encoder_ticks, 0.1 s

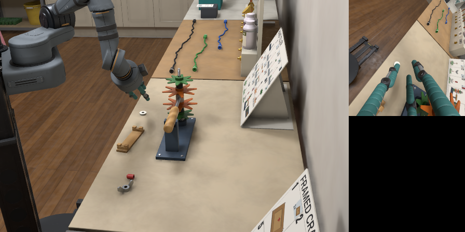R joints -43 110 54 115 37 58 -93, 429 -37 106, 43 55 -72, 45 56 69, 43. Torso joints 823. Base. Camera 43 -1511 792, 29 84 -46, 94 -35 -4
1560,3302,2661,3359,2464,2712,993,43,823,0,0,2048

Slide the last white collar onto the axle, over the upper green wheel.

1536,3300,2728,3345,2483,2677,941,43,823,0,0,2048
